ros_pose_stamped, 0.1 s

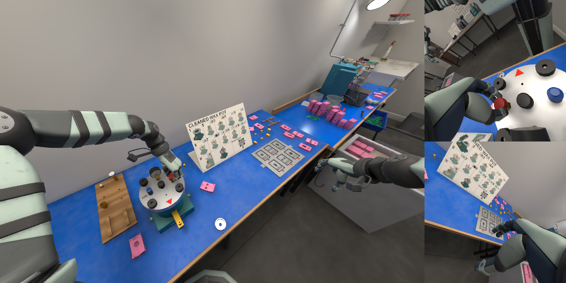R 443 -365 1077, 0 -1 -100, 98 17 0, 65, tips 13 1 105, 20 78 106, 6 78 106, -8 34 56. L 446 193 1018, -2 16 -99, 33 93 15, 19, tips 12 -23 105, 20 -55 105, 5 -54 105, -8 -36 47. Base. Camera 138 4 1501, 74 6 -67, 8 -100 0
right_pose: {position: {x: 0.4431, y: -0.3650, z: 1.0766}, orientation: {x: 0.643, y: 0.766, z: -0.004, w: 0.005}}
right_gripper: {position: 0.0645}
right_thumb: {thumb_x: 0.0126, thumb_y: 0.0008, thumb_z: 0.1045}
right_index: {index_x: 0.0201, index_y: 0.0779, index_z: 0.1057}
right_middle: {middle_x: 0.0055, middle_y: 0.0778, middle_z: 0.1055}
right_ring: {ring_x: -0.0081, ring_y: 0.0339, ring_z: 0.0556}
left_pose: {position: {x: 0.4465, y: 0.1928, z: 1.0184}, orientation: {x: -0.164, y: -0.983, z: -0.080, w: 0.024}}
left_gripper: {position: 0.0187}
left_thumb: {thumb_x: 0.0124, thumb_y: -0.0231, thumb_z: 0.1046}
left_index: {index_x: 0.0196, index_y: -0.0546, index_z: 0.1051}
left_middle: {middle_x: 0.0049, middle_y: -0.0542, middle_z: 0.1049}
left_ring: {ring_x: -0.0082, ring_y: -0.0359, ring_z: 0.0469}
base: {forward: 0.0000, left: 0.0000, turn_left: 0.000}

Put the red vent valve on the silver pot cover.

right_pose: {position: {x: 0.4429, y: -0.3646, z: 1.0769}, orientation: {x: 0.643, y: 0.766, z: -0.004, w: 0.005}}
right_gripper: {position: 0.0648}
right_thumb: {thumb_x: 0.0127, thumb_y: 0.0006, thumb_z: 0.1045}
right_index: {index_x: 0.0200, index_y: 0.0781, index_z: 0.1057}
right_middle: {middle_x: 0.0055, middle_y: 0.0780, middle_z: 0.1055}
right_ring: {ring_x: -0.0079, ring_y: 0.0337, ring_z: 0.0550}
left_pose: {position: {x: 0.4444, y: 0.1944, z: 1.0157}, orientation: {x: -0.397, y: -0.913, z: -0.076, w: 0.052}}
left_gripper: {position: 0.0036}
left_thumb: {thumb_x: 0.0134, thumb_y: -0.0384, thumb_z: 0.1000}
left_index: {index_x: 0.0184, index_y: -0.0458, index_z: 0.1024}
left_middle: {middle_x: 0.0047, middle_y: -0.0449, middle_z: 0.1015}
base: {forward: -0.0002, left: 0.0000, turn_left: 0.000}
